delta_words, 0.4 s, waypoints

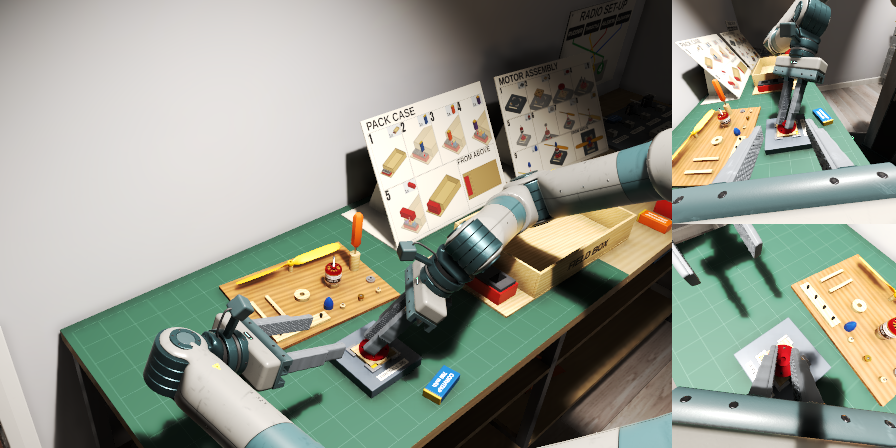R 101 782 805, -54 84 3, 7 1 100, 21. L 7 698 724, 71 37 60, 65 0 -76, 70. Base. Camera 835, 3 56 83, 100 -5 0

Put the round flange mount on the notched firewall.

R down 3 away 1 close 5 L right 0 B500500500
